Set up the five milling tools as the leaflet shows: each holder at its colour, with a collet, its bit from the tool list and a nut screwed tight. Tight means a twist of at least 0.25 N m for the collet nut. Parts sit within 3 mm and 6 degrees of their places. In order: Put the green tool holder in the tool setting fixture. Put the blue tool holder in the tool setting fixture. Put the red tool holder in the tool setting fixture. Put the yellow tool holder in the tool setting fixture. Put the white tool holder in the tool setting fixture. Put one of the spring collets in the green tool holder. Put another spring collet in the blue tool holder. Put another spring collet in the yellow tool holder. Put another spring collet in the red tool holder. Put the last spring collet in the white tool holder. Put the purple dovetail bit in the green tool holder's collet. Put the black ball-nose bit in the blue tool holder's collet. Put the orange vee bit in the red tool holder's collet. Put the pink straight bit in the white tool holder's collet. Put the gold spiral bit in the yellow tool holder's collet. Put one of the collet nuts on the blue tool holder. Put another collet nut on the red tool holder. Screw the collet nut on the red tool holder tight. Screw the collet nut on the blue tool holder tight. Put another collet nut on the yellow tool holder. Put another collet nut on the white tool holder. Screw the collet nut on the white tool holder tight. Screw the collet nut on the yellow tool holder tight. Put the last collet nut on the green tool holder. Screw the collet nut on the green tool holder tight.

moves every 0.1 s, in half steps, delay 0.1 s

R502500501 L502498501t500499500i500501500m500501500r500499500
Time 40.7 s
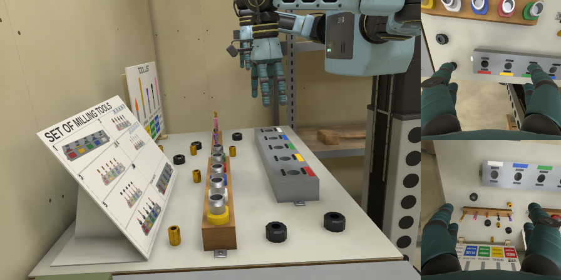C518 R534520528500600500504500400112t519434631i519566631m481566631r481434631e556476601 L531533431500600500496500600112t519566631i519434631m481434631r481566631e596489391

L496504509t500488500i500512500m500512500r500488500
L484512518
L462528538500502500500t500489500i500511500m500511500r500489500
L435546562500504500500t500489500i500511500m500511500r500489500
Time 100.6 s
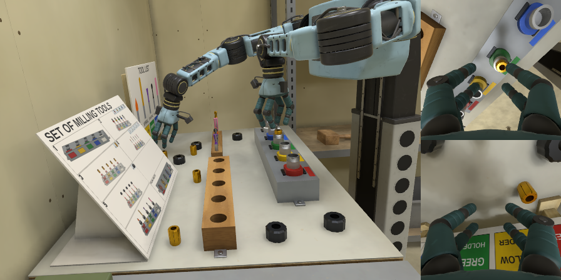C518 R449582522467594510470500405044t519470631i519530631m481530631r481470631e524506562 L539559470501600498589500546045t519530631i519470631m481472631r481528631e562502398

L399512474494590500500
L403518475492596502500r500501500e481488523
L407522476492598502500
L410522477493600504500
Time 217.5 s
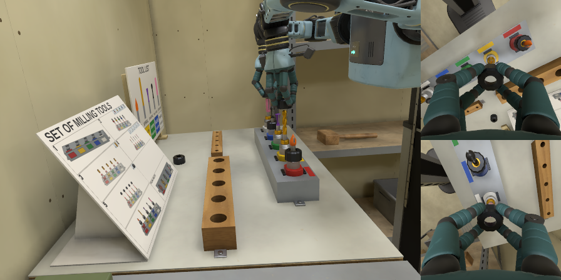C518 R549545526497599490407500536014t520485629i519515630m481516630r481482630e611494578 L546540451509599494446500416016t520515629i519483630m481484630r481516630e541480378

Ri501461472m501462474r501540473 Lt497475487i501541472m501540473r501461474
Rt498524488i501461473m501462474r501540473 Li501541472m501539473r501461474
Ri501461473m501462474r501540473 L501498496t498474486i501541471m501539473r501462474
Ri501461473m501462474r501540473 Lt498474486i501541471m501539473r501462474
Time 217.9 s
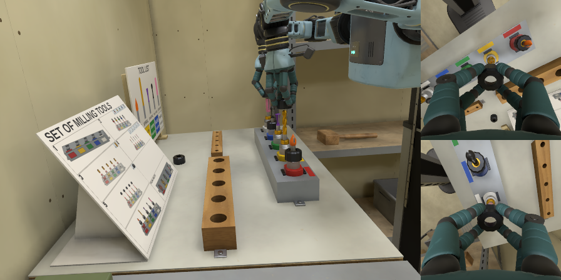C518 R548545526497599490407501536015t520484629i519515630m481516630r481482630e611494578 L546540451509599494446500416016t520515629i519483630m481484630r481516630e541480377

Ri501461473m501462474r501540473 Li501541471m501539473r501462474
Ri501461473m502462474r502540473 Li501541472m501539473r502462474
Ri502461473m502462474r502540473 Li501541472m502539473r502462474
Ri502461473m502462474r502540473 Li502541471m502539472r502462474
Ri502461473m502462474r502540473 Li502541471m502539472r502462474
R501504496i502461473m502462474r502540473 L503502497i502541471m502539472r502462474
R501508496i502461473m502462474r502540473 L505508497i502541471m502539473r502462474
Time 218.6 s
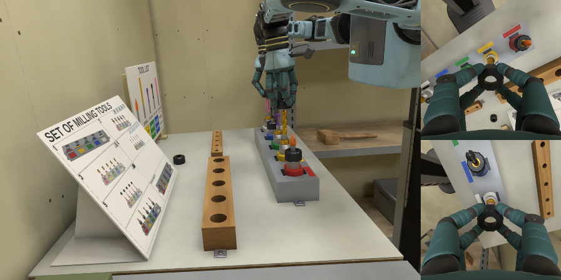C518 R548545526497599490407500536015t520484629i519515630m481516630r481482630e611494578 L546540451509599494446500416016t520515629i519483630m481484630r481516630e541480377

R501516496i502461473m502462474r502540473 L505516497i502541471m502539472r502462474
R501520496i502461473m502462474r502540473 L503522497i502541471m502539472r502462474
R501522496i502461473m502462474r502540473 L502524500i502541471m502539472r502462474
R501522498i502461473m502462474r502540473 L502522500i502541471m502539472r502462474
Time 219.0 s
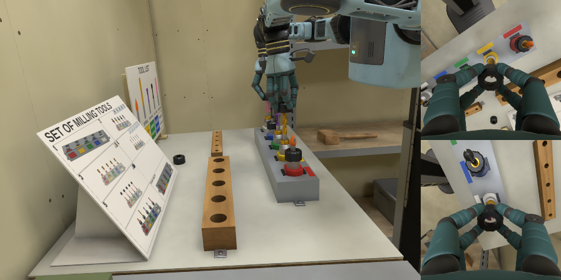C518 R548549525497599490407501536015t520484629i519515630m481516630r481482630e611495578 L546544451509599494446500416016t520515629i519483630m481484630r481516630e541481377

R501520498i502461473m502462474r502540473 L501520498i502541471m502539472r502462474
R503518497i502461473m502462474r502540473 L503518497i502541471m502539472r502462474
R503516497i502461473m502462474r502540473 L503518497i502541471m502539472r502462474e499502504
R503516497i502461473m502462474r502540473 L503518497i502541471m502539472r502462474
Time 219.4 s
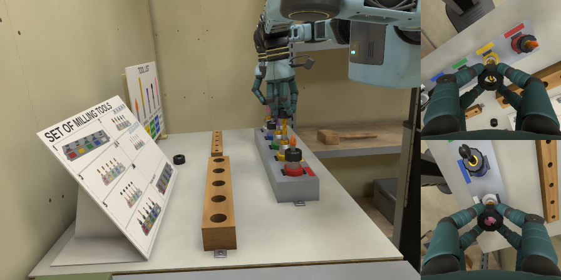C518 R548552525497599490407501536015t520484629i519515630m481516630r481482630e611495578 L546548451509599494446500416016t520515629i519483630m481484630r481516630e540483378

Ri502461473m502462474r502540473 Li502541471m502539472r502462474
R502504500i502461473m502462474r502540473 Li502541471m502539472r502462474
Ri502461473m502462474r502540473 L501500498i502541471m502539472r502462474
Ri502461473m502462474r502540473 Li502541471m502539472r502462474
Ri502461473m502462474r502540473 Li502541471m502539472r502462474
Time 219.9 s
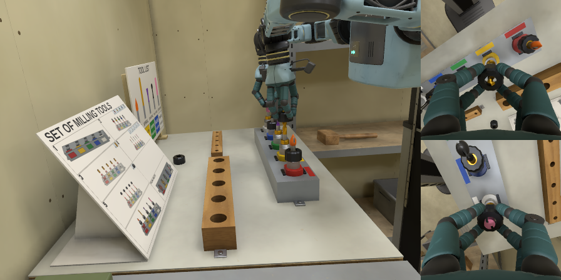C518 R548554525497599490407500536015t520484629i519515630m481516630r481482630e611495578 L546549451509599494446500416016t520515629i519483630m481484630r481516630e540483378

Ri502461473m502462474r502540473 Li502541471m502539472r502462474
R501506498i502461472m502462474r502540472 L501508498i502541471m502539472r502462474
R501518498i502461472m502462474r502540472 L501526498i502541471m502539473r502462475
R501530498i502461472m502462474r502540472 L501544498i502541471m502539473r502462475
R501534498i502461473m502462474r502540473 L502552500i502541471m502539473r502462475
R502536500i502461473m502462474r502540473 L503554497i502541471m502539473r503462475
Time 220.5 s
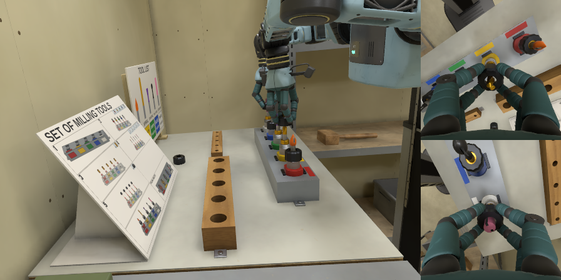C518 R548558525497599490407501536015t520484629i519515630m481516630r481482630e610496578 L546554451509599494446500416016t520515629i519483630m481484630r481516630e540486378

R504536499i502461473m502462474r502540473 L503554497t497475487i502541471m503539473r503462475
R504532499i502461472m502462473r502540472 L503548497i502541471m503539473r503462475
R503528497i502461472m503462474r502540472 L501536498i503541471m503540473r503462475
R501522498i502461472m503462474r502540472 L501524498i503541471m503540472r503462474
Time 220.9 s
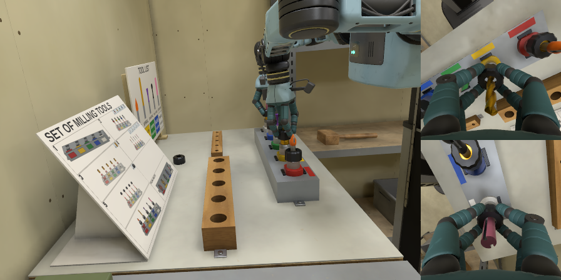C518 R548565525497599490407501536015t520484629i519515630m481516630r481482630e609497578 L546564451509599494446500416016t519515629i519483630m481484630r481516630e539491379

R501514498i503461472m503462474r503540472 L501516498i503541471m503540472r503462474
R501508498i503461473m503462474r503540473 Li503541471m503540472r503462474
Ri503461473m503462474r503540473 Li503541471m503540472r503462474
R502508500i503461473m503462474r503540473 Li503541471m503540472r503462474
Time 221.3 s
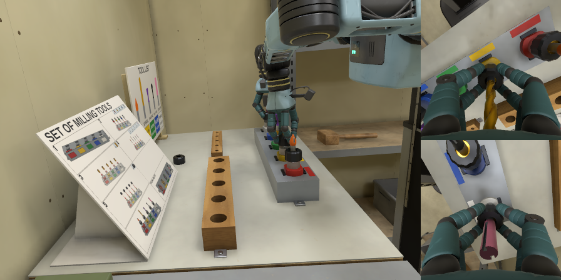C518 R548566525497599490407500536015t520484629i519515630m481516630r481482630e609497578 L546566450509599494446500416016t519515630i519483630m481484630r481516630e539492380

Ri503461473m503462474r503540473 Li503541471m503540472r503462474
Ri503461472m503462474r503540473 Li503541471m503540472r503462474
Ri503461472m503462474r503540473 Li503541471m503540472r503462474
Rt499518492i502468481m502469482r502532481 L502500500t499480491i502533481m502532482r502469483
Rt499506498i501488496m501489496r501512496 L502500500500498500500t499493498i501512496m501512496r501489496
R502508500500498500500t500499500i500501500m500501500r500499500 L502500500500496500500t500501500i500499500m500499500r500501500
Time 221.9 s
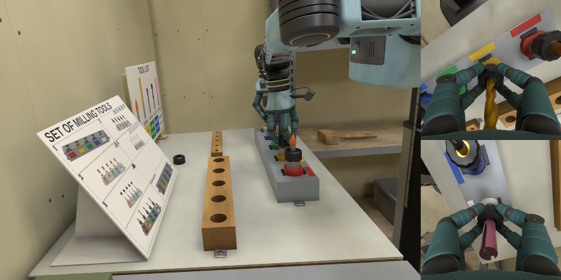C518 R548566525497599490407500536017t520483629i519516630m481517630r481481630e609497578 L546567450508599495446500416018t520517630i519482630m481483630r481517630e539492380

Rt500497500i500503500m500503500r500497500 Lt500503500i500497500m500497500r500503500e500492500
Rt500495500i500504499m500505500r500496500 Lt500504500i500495500m500495500r500504500
R503500497506500499500t499490501i500511500m500510501r500491501 L503498497504500509500t499510500i500490500m500490500r500510500
R503496495512502497500t499489502m500511501r500490501 L505498497511500518500t499511500i500490500m500490500r500511500
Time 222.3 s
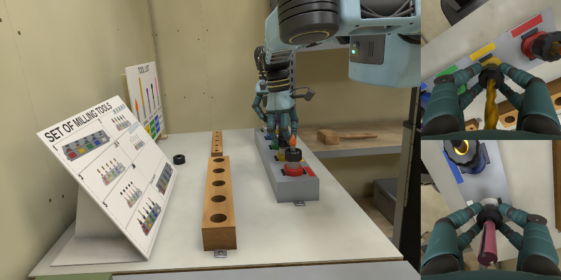C518 R548567526497600491406501535028t520477630i519521630m481522630r481476630e608498578 L546567451507600495447500415029t520522630i519477631m481478631r481522630e539491379

R503494495516502496500t499492501m500507501r500494501 L505498495511488518500i500494500m500493500
R503494495516498496500t499497500r500498500 L503498497507468511500t499503500r500503500
R503496497512484497500t499500500 L503498497501440504500
R502498500506466499500t500501500 L502500500500416500500t500499501
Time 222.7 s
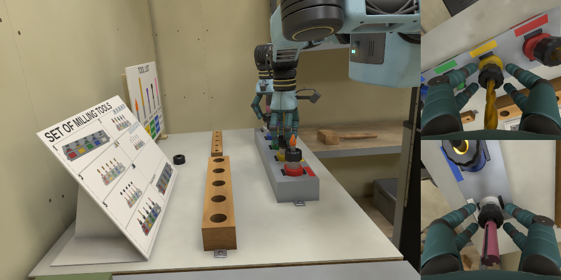C518 R549566525500600500405500531042t518470631i519529631m481529631r481471631e604500577 L546566450500600500468500405043t518530630i519471631m481471631r481530630e540490377

R502498500502442500500 L502500500500396500500r500499501e500500498
R501498498500422500500 L501500498500382500500
R501498498500402500500 L501498498500374500500
R501500498500386500500 L501500498502372500500e501502496
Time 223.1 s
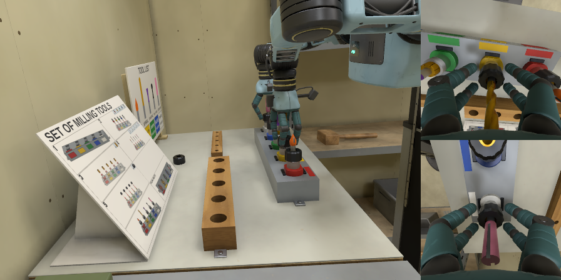C518 R548566525500600500401500483042t519471631i519529631m481529631r481471631e604500577 L546566450500600499537499407042t519529631i519471631m481471631r481529631e539491377

R501500498500378500500e496498501 L501500498502370500500
R501500498500374500500 L501500498500370500500
R502498500500374500500 L503498497500370500500
R502498500502374500500 L503500497500372500500
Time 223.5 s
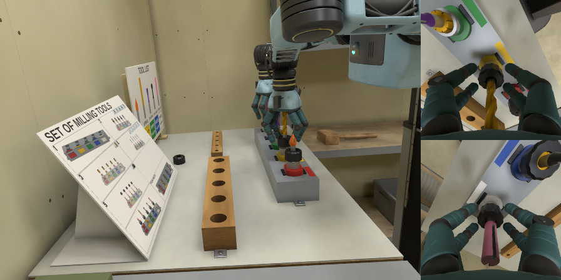C518 R548567525500600500432500426042t519471631i519529631m481529631r481471631e604500577 L546566450500600500587499451042t519529631i519471631m481471631r481529631e540491377

R502498500502374500500 L501500498500372502500
R501498498500374500500 L502500500500372502500e500506498
R501500498500374500500 L502500500500372500500
R501500498500374500500 L502500500500374500500
